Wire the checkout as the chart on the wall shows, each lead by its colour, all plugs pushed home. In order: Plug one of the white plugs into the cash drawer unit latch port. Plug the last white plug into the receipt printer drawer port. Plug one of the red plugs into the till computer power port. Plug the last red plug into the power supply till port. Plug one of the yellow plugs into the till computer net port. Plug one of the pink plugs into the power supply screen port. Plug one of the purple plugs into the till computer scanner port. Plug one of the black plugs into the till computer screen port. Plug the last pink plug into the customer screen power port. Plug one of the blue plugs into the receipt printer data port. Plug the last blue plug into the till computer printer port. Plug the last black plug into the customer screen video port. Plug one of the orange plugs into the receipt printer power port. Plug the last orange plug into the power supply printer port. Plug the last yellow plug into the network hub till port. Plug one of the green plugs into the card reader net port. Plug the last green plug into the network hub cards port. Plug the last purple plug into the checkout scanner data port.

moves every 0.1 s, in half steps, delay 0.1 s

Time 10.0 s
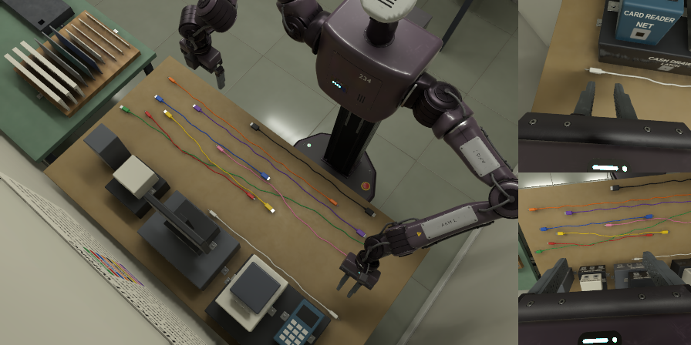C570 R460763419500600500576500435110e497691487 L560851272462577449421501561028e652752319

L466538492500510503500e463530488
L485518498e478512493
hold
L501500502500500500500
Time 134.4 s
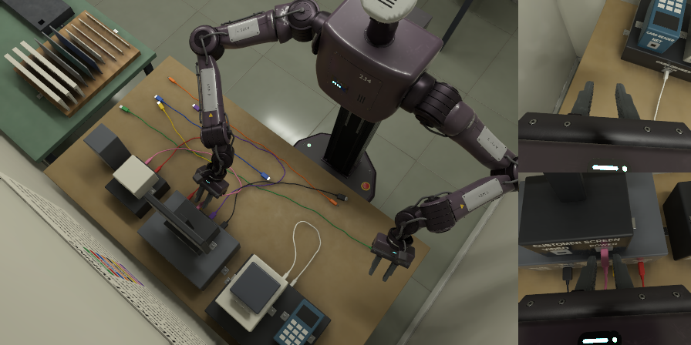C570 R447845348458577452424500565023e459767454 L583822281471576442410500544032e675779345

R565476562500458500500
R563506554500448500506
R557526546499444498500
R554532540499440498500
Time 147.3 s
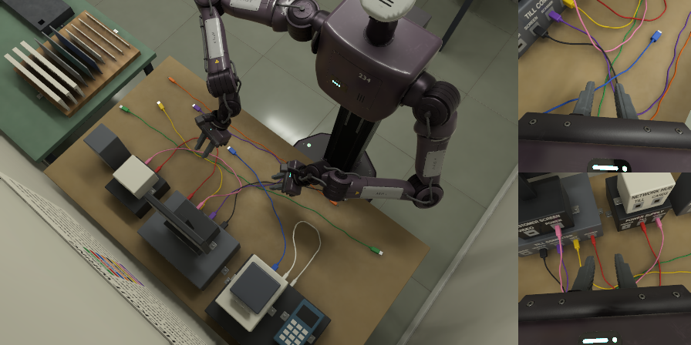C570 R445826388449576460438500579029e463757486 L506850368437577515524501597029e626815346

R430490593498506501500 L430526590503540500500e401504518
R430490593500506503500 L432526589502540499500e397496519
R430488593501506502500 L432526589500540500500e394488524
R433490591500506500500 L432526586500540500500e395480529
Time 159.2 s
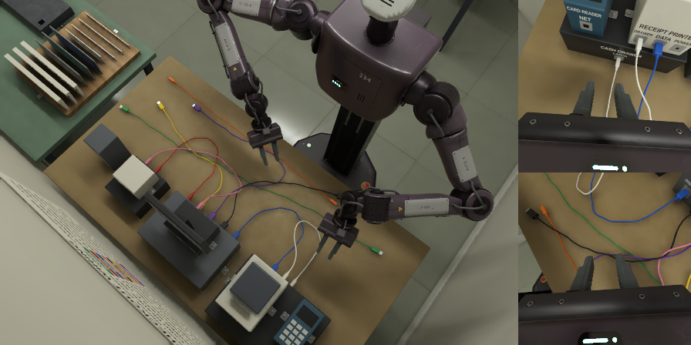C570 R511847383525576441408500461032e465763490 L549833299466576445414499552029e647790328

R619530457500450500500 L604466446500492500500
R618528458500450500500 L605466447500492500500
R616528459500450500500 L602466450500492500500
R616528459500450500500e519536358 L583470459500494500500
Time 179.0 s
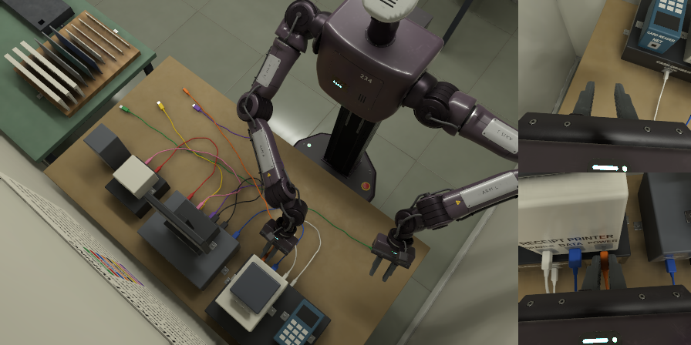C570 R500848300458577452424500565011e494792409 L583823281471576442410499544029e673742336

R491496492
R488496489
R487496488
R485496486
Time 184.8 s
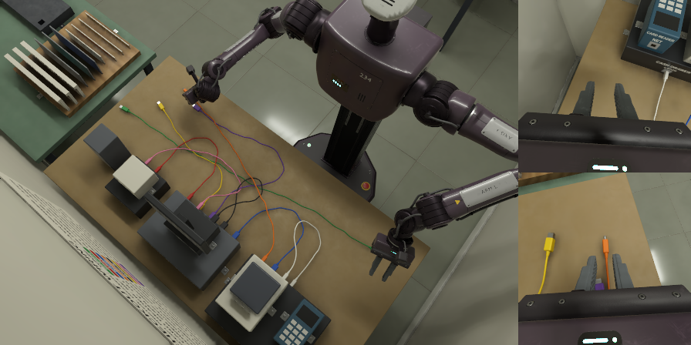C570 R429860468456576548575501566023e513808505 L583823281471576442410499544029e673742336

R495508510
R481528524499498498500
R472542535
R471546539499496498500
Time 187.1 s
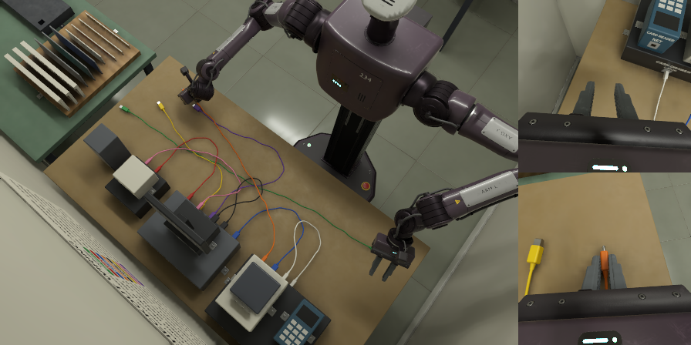C570 R421870473454576545570500571011e505801509 L583823281471576442410499544029e673742336

R468416430500466500500
R476432415500456500500
R485460404500448500500
R495486403500442500500e461462513
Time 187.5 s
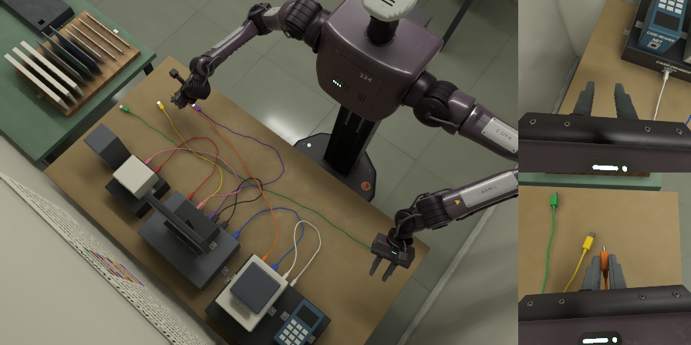C570 R415855456443576531547500588011e503803505 L583823281471576442410499544029e673742336

R505502405497440500500e459448520
R510508406497440500500e451440517
R512508407499440498500
R512508404499440498500
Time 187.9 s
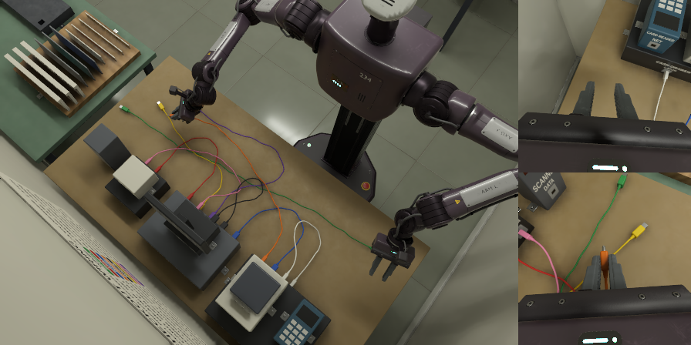C570 R416855435436577503504499600011e493792508 L583823281471576442410499544029e673742336

R512508404497442500500
R513506406497442500500
R515506407500440500500
R513510406500440500500
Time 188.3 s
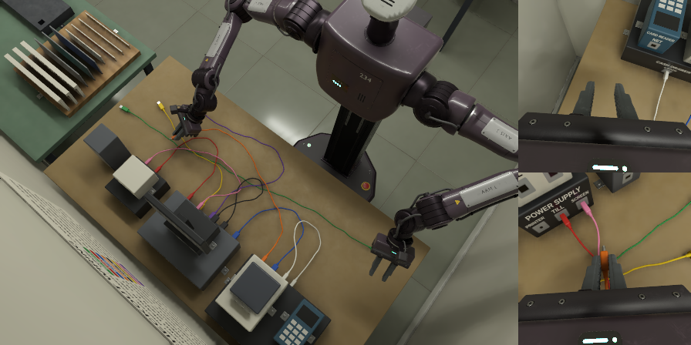C570 R419857413441577475460499592011e485786506 L583823281471576442410499544029e673742336

R509516404497444500500
R493534405497454500500
R475548408499466498500e491562414
R471546430499480498500
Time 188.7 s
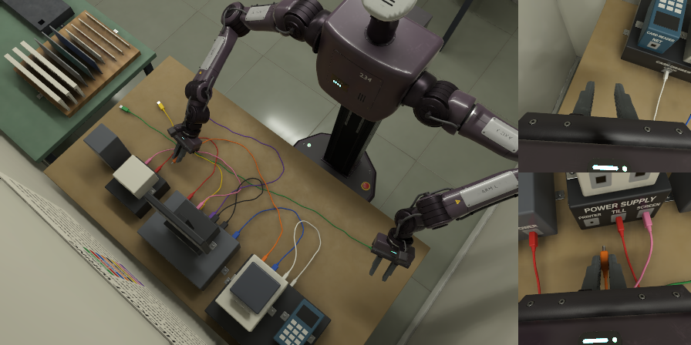C570 R418863392455577454428500570011e481792496 L583823281471576442410499544029e673742336

R477534459
R490518485
R499504498
hold
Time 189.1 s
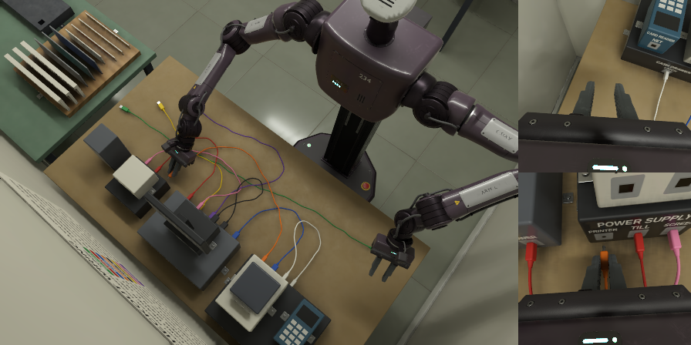C570 R414869383458577452424500565011e480799484 L583823281471576442410499544029e673742336

hold
hold
hold
R497498500
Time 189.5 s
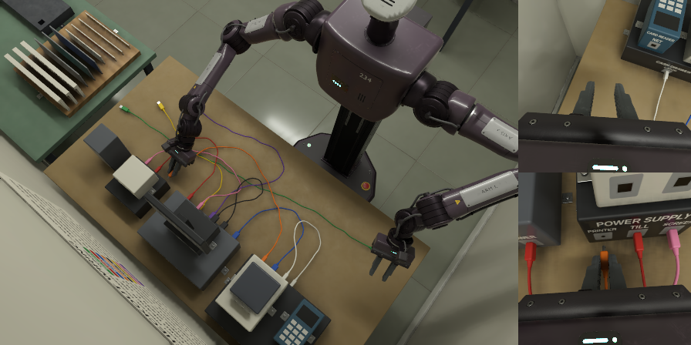C570 R414869384458577452424500566011e480799483 L583823281471576442410499544029e673742336

R495496497
R493496495
R493498495
R495500494
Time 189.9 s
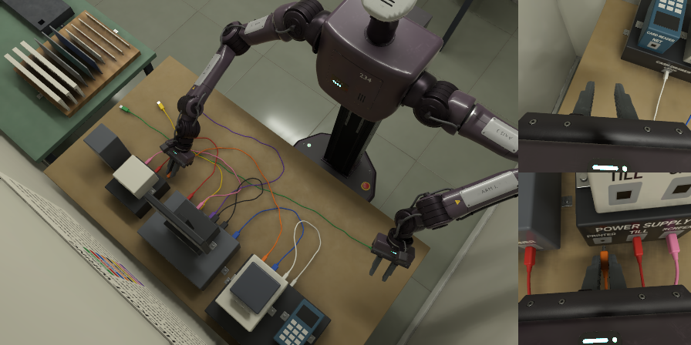C570 R413869383458577452425500566011e480800482 L583823281471576442410499544029e673742336

R496500493
R495498494
R493498495
R493498495
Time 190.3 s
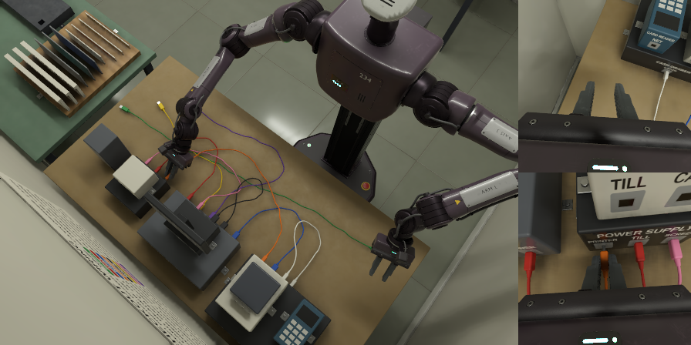C570 R412869381459577452424500565011e479800480 L583823281471576442410499544029e673742336

R491498492
R489498491
R488498489
R485498489
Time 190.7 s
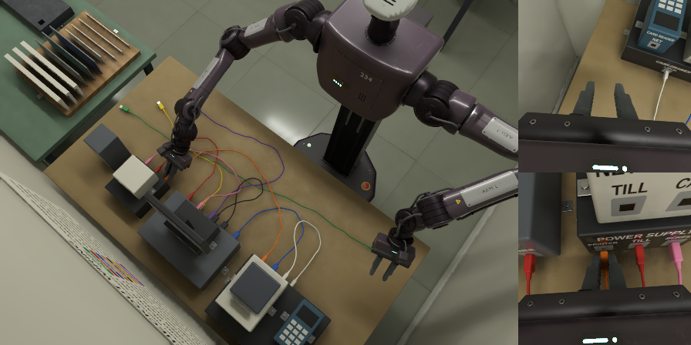C570 R411869380459578452424500565011e479800478 L583823281471576442410499544029e673742336

R482498486
R481498485
R498500501500500500500
R498500501498500501500
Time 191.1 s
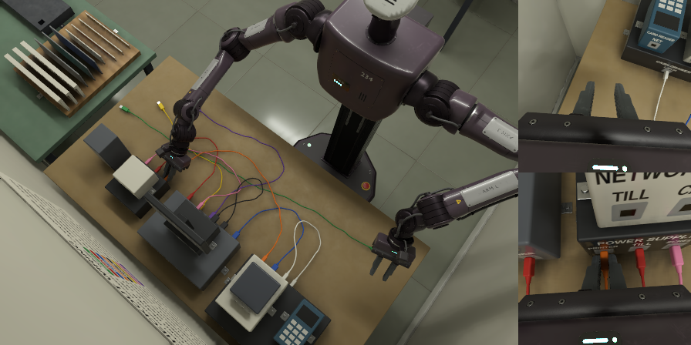C570 R410869379459578452424500565011e478800476 L583823281471576442410499544029e673743336

hold
hold
hold
hold
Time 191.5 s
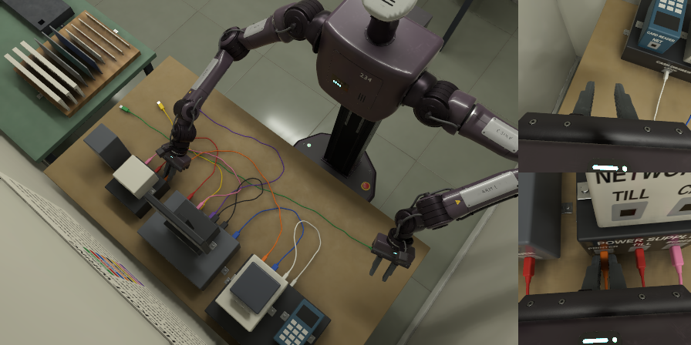C570 R410869379459578452424500565011e478800477 L583823281471576442410499544029e673742336

R501500502
hold
hold
hold
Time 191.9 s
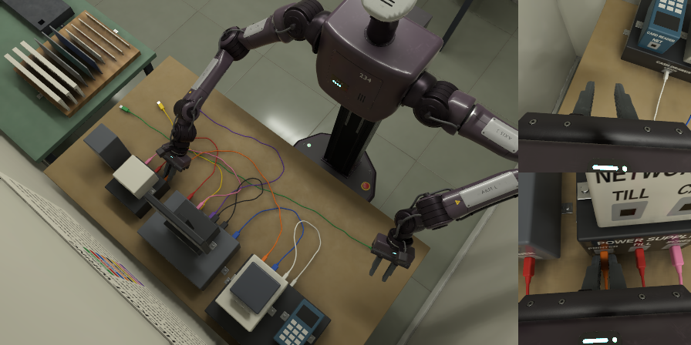C570 R410869379459577452424500565011e478800477 L583823281471576442410499544029e673742336

hold
R501500502500500500512
hold
hold
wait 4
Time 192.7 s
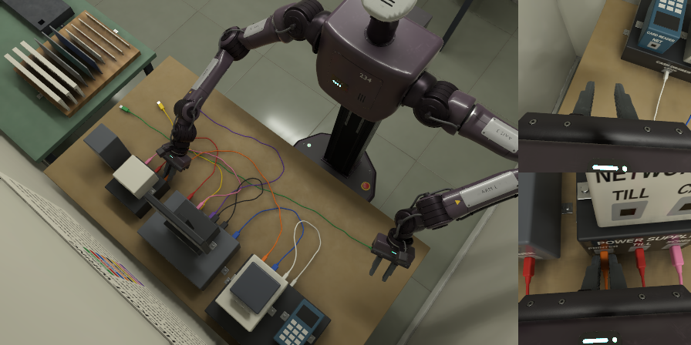C570 R410869379459577452424500565019e478800477 L583823281471576442410499544029e673742336

hold
R506482510498502501500
R518460524
R529442549498508501500
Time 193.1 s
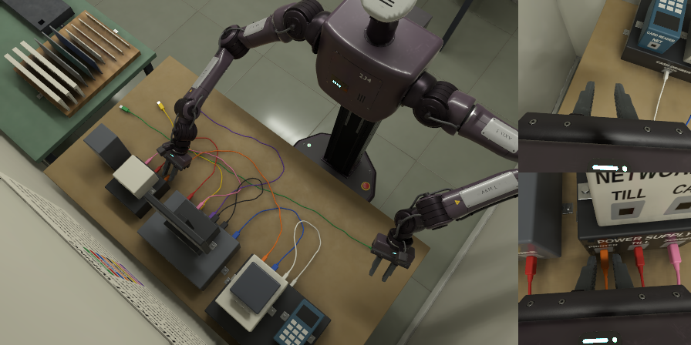C570 R411867380458577452425500566023e478800479 L583823281471576442410499544029e673742336

R533432574500520500500
R524440588500536500500
R507456590500550500500e514472552
R496472586500556500504e516488534
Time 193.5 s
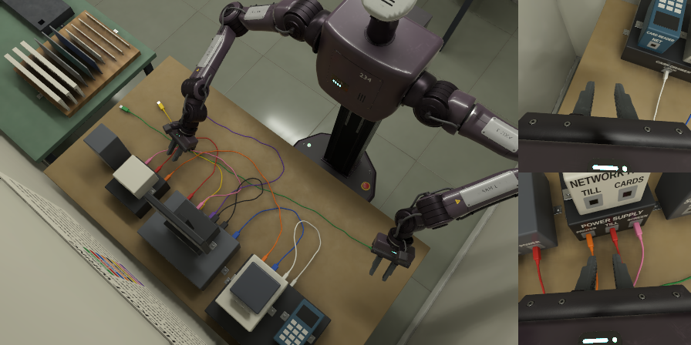C570 R417854397449577461440500580023e479791495 L583823281471576442410499544029e673742336

R492480584500558500500e515498524
R490486586500558500500e518512511
R490492583500558500500
R486498578501560502500
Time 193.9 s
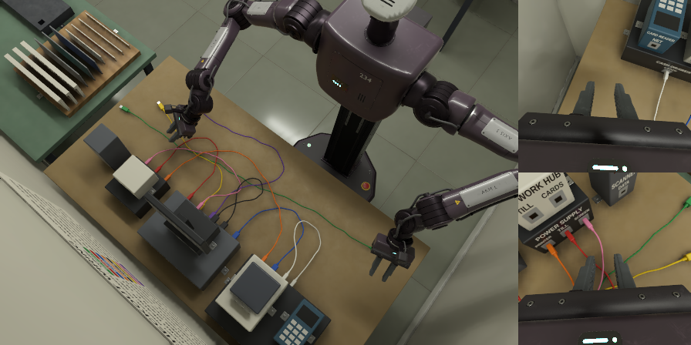C570 R414850415437576486479501598027e483789501 L583823281471576442410499544029e673742336

R482506574501560502500
R481514570500558500500
R480520565500558500500
R480524562503560500500
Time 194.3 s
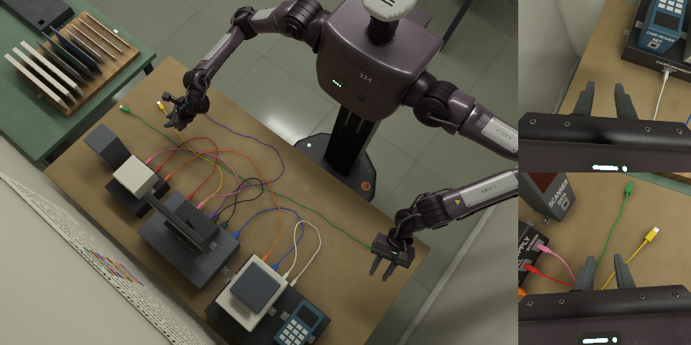C570 R410851431437576514523501597027e488799498 L583823281471576442410499544029e673742336

R479524561503560500500
R481526560500558500500
R482526558500558500500
R487522552501550502500
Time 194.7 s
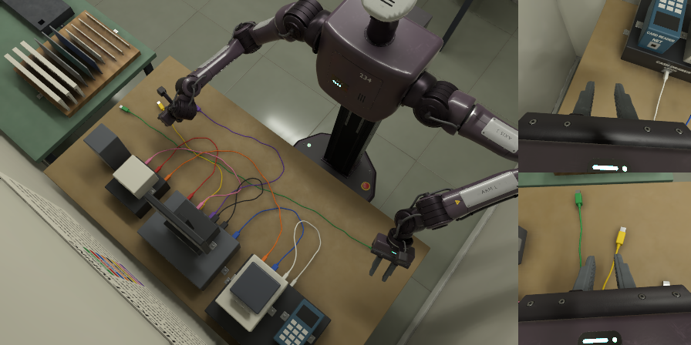C570 R405857444450576541563500578027e490806488 L583823281471576442410499544029e673742336

R492514536501534502500
R496508520500520500500
R499502508
hold
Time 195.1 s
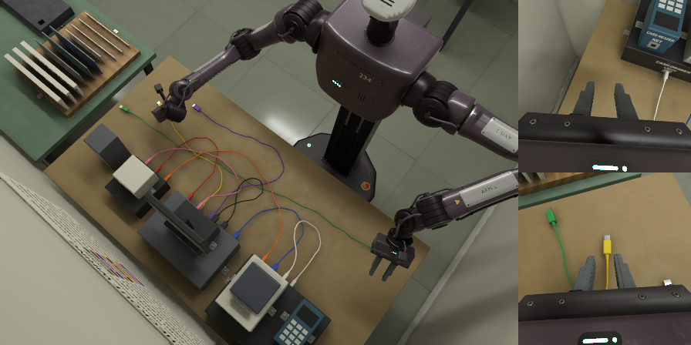C570 R403860450461576552580500561027e488808482 L583823281471576442410499544029e673742336

hold
R501498502
R498502504
R492518518500502500500
R484536533498506501500
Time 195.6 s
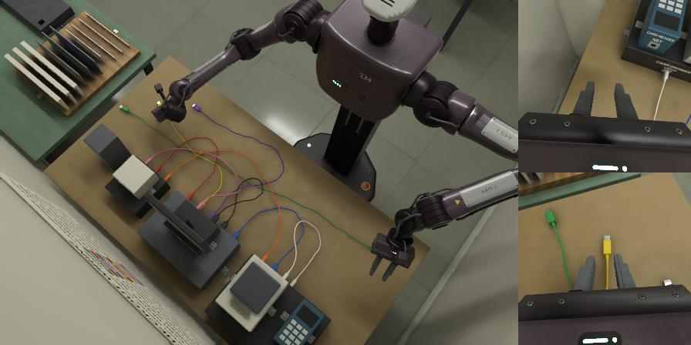C570 R403861451460576552579500561027e488807482 L583823281471576442410499544029e673742336

R479544540497506500500
R480542538499506498500
R489534523
R498524507
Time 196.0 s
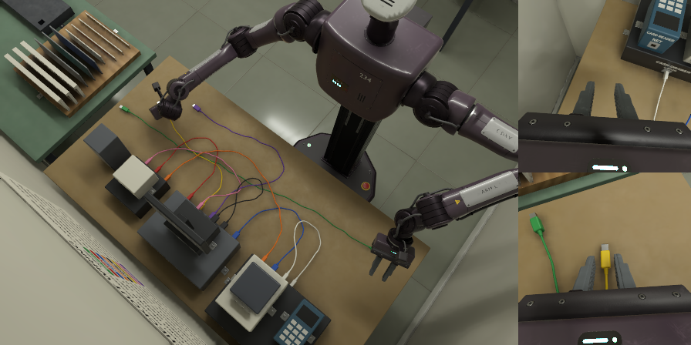C570 R398870458463576553582500557027e485805483 L583823281471576442410499544029e673742336

R504514502
R503508500
hold
hold
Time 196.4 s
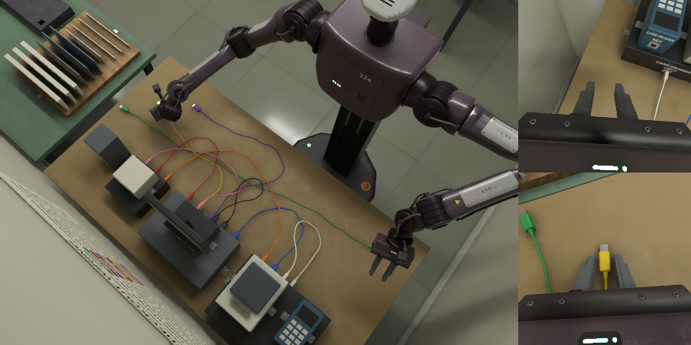C570 R398874459463576553582500557027e484804482 L583823281471576442410499544029e673742336

R501498502498500501473
hold
hold
hold
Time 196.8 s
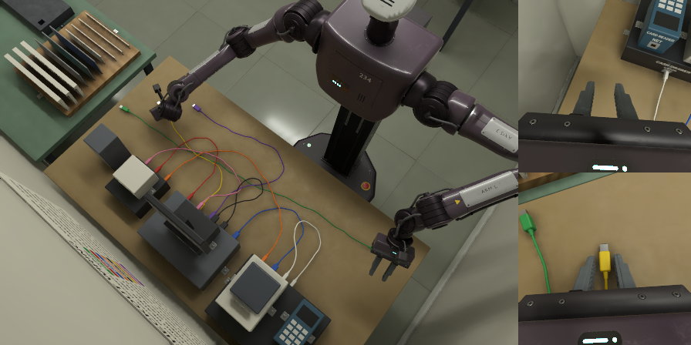C570 R398874459463576553582501557022e484804482 L583823281471576442410499544029e673742336

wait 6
R503498500
hold
hold
hold
R495472486500490500500
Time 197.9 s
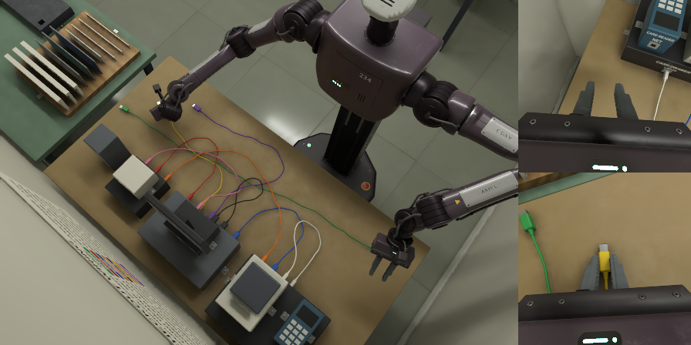C570 R398874459463576553582501557015e484804482 L583823281471576442410499544029e673742336

R486446469500478500500
R486430457500464500500
R492430448500452497500
R502442448500448500500
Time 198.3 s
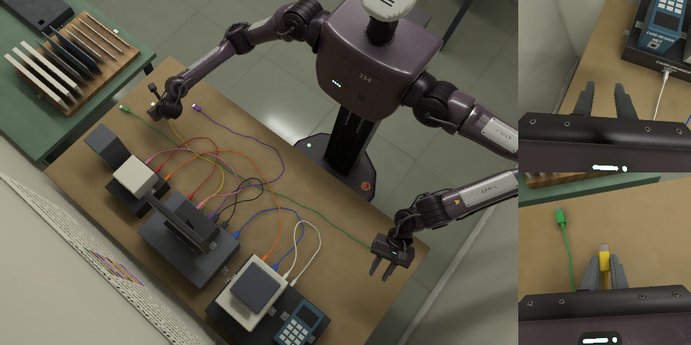C570 R395862451453576544568500573015e484803485 L583823281471576442410499544029e673742336

R513460451500446500500e507484539
R520474453500444500500
R523480453500446500500
R527484455500446500500
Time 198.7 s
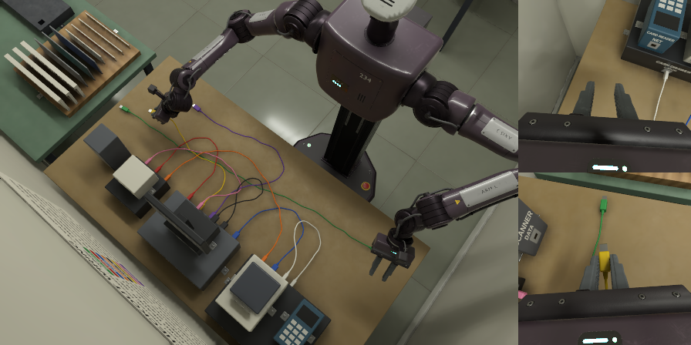C570 R398854440439576521532500595015e485798494 L583823281471576442410499544029e673742336

R527484455499444498500
R530484455499444498500e493446538
R530482455500446500500
R531482454500446500500
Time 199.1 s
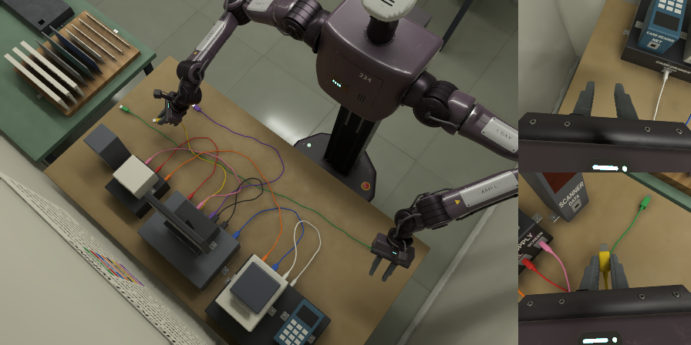C570 R405851429436577494490499600015e483787504 L583823281471576442410499544029e673742336

R532484451499444498500
R532486445499444498500
R531488438500446500500
R526494421500450500500e489520478
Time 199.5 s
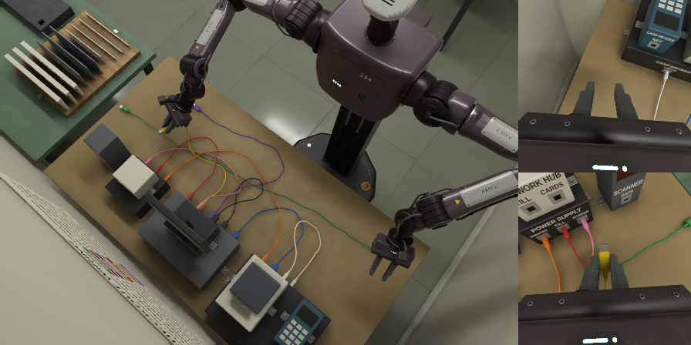C570 R411848417444577468450499586015e481775508 L583823281471576442410499544029e673742336

R518502402500454500500e492564454
R497508394499466498500e491588426
R476512396499480498500e485582407
R470512420500490500500
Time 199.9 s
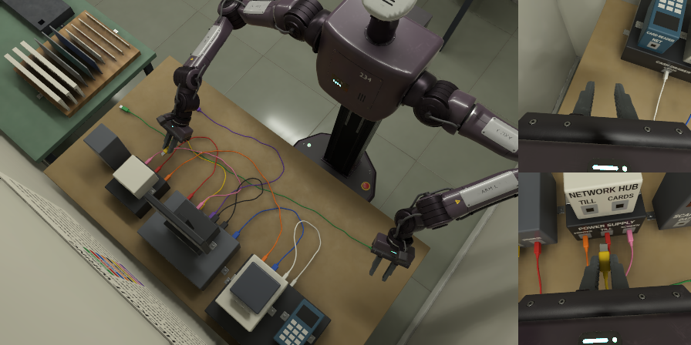C570 R413849396457577453426500568015e478786499 L583823281471576442410499544029e673742336

R473506454
R485500483498500501500
hold
hold
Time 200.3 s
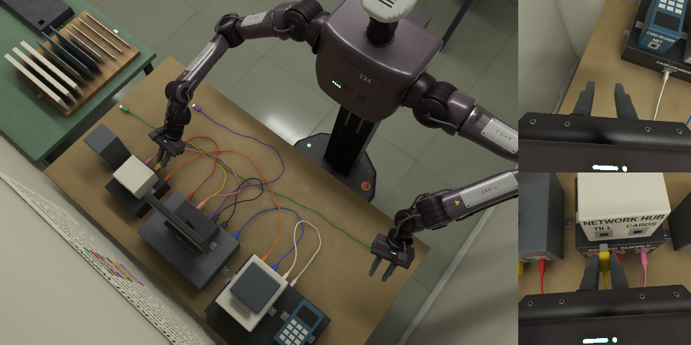C570 R408851386458577452424500565015e476793486 L583823281471576442410499544029e673742336

hold
hold
R500498500
R496496498
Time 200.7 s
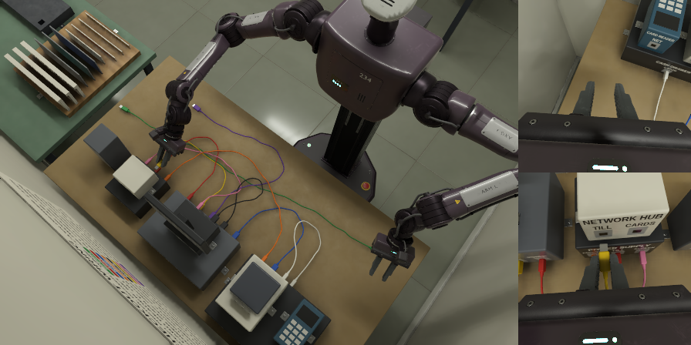C570 R408851386458577452424500565015e476793486 L583823281471576442410499544029e673742336

R495496497
R495496497
R495496497
R495496494
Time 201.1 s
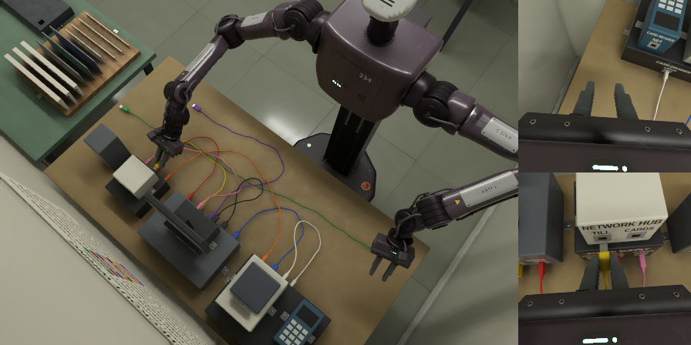C570 R406850385458577452424500565015e476793484 L583823281471576442410499544029e673742336

R495498494
R495500494
R495498494
R495498494
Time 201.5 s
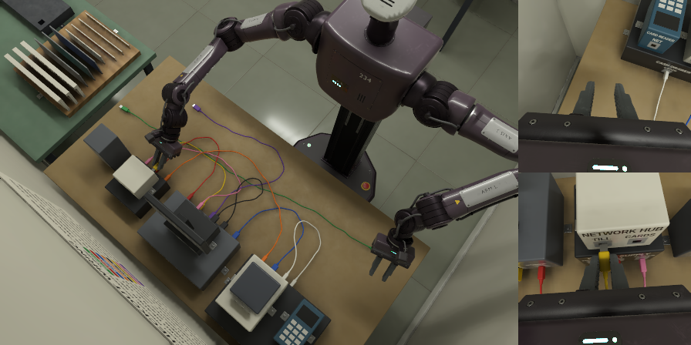C570 R405850383458577452424500565015e475794482 L583823281471576442410499544029e673742336

R492496494
R491496492
R489496491
R489496491
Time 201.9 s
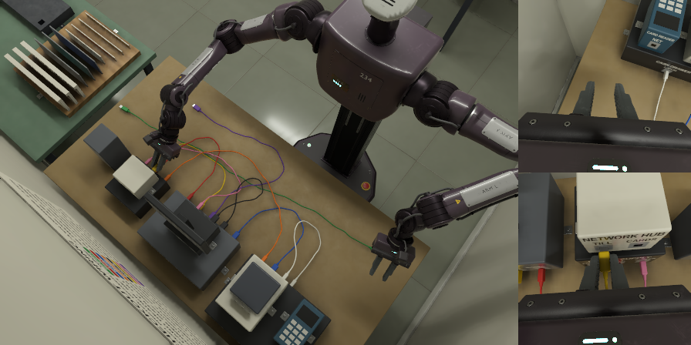C570 R404850382459577452424500565015e474794480 L583823281471576442410499544029e673742336

R488496489
R485496489
R482496486
R481496485
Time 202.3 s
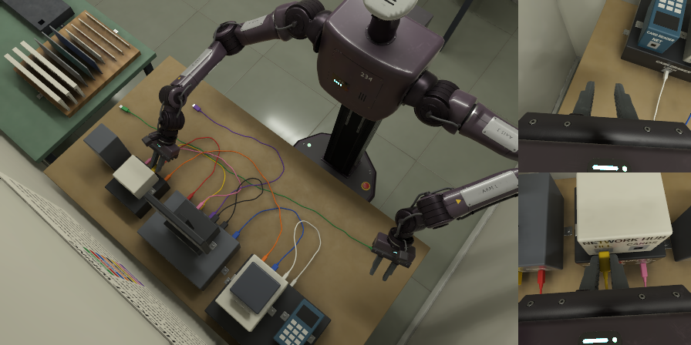C570 R403850381459578452424500565015e474794478 L583823281471576442410499544029e673742336

R498500501500500500500
R498498501498502501500
hold
R499498498498500501500
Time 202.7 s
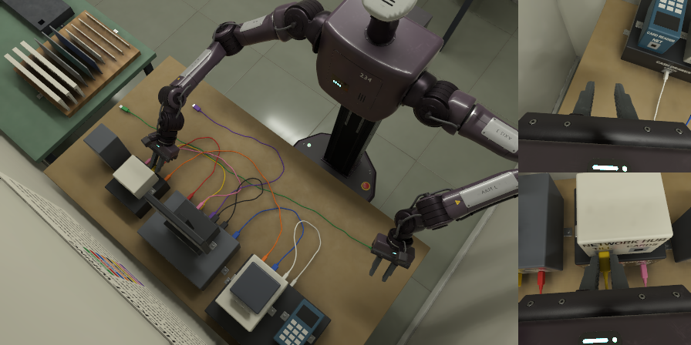C570 R403850381459578453424499565015e474794478 L583823281471576442410499544029e673743336

hold
hold
R501498502500500500500
hold
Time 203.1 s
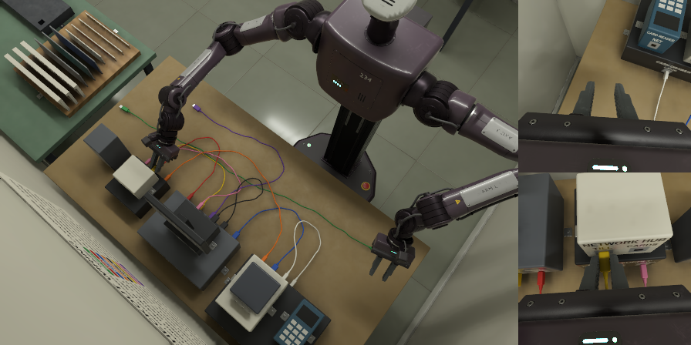C570 R403850381459578452424499565015e474794478 L583823281471576442410499544029e673742336

hold
hold
R501498502500500500512
hold
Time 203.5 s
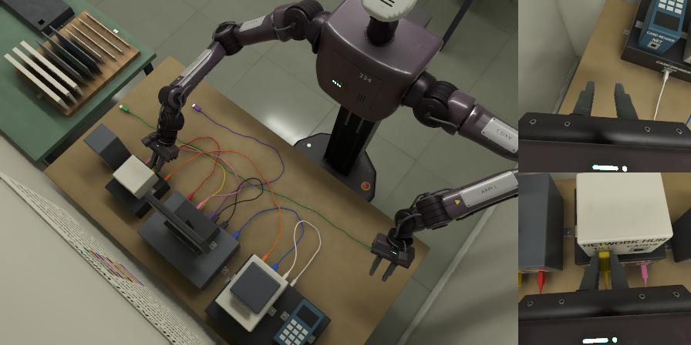C570 R403850381459578452424499565015e474794478 L583823281471576442410499544029e673742336

hold
R501500502
hold
R509484511498502501500 L505504506500492500500
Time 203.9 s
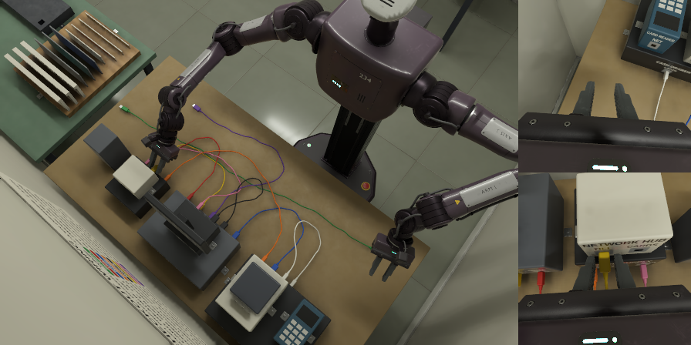C570 R403851381459578453424499565027e474794478 L583823281471576442410499544029e673742336

R520460525497502503500 L513514512500478500500
R535440543498502501500 L521522518500462500500
R554430556499504498500 L527528522500452500500
R549444547499506498500 L521522518500460500500
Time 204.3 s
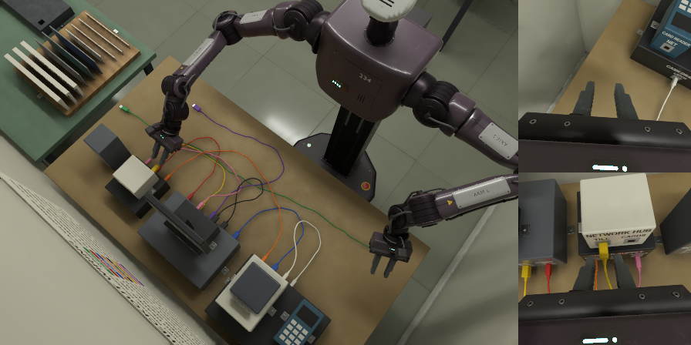C570 R408841388457577452425500566027e474790486 L586827284484577438403499524029e672750334

R528472526500506500500 L512512508499476498500
R513488512 L507508502499488498500
R511492509500502500500 L504506502500492500500
R512492511500504500500 L507504505502492499500e482520492
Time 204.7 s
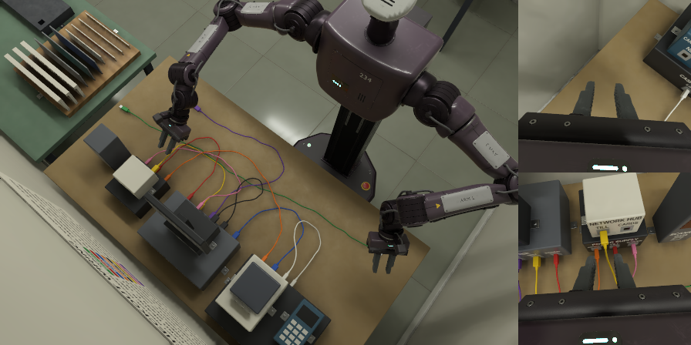C570 R414835393455577454428500569027e475784495 L588830286494576436400499508029e667766331

R513490512 L507504508502492499500e482518489
R513490512500502500500 L505502506500492500500e484516490
R513490512500504500500 L501504507500494500500e478506487
R513492512500504500500 L497506508500494500500e477488477
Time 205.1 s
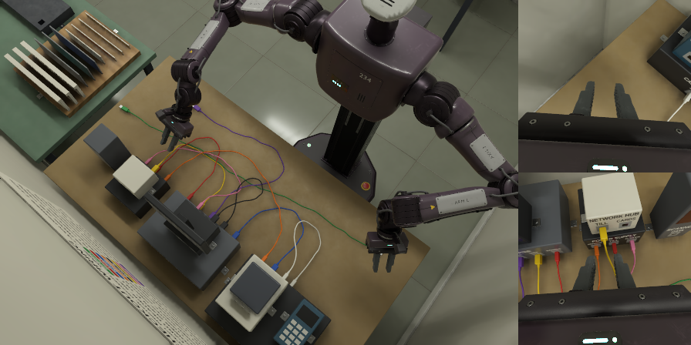C570 R417833395454577455429500571027e475781498 L589831287498577436400499502029e664769329

R512492511500504500500e505500506 L500504506500494500500e476470473
R512492511 L510502502500492500500e480462480
R512492511498502501500 L510504505500490500500e480466477
R512490511498504501500 L507506508500492500500e476470479
